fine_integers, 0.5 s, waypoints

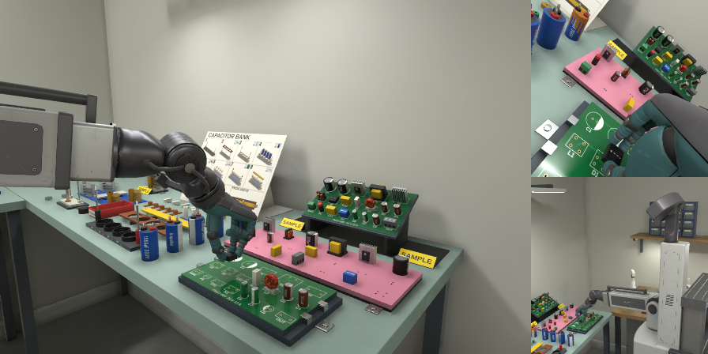R 659 -51 49, 0 1 -100, 99 12 1, 18, tips 15 31 121, 23 64 123, 6 64 122, -8 28 65, -17 31 56. Base. Camera 309 -566 312, 64 75 -18, 76 -65 0
65894,-5077,4866,-20805,-23531,-128,1776,1516,3094,12131,2317,6382,12295,615,6359,12242,-815,2833,6474,-1694,3102,5614,0,0,0

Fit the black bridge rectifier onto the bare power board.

66004,-4969,2480,-20552,-23795,-253,370,1643,4070,11828,2251,5853,12189,588,5727,12042,-826,2836,6345,-1651,3115,5688,-1,1,0
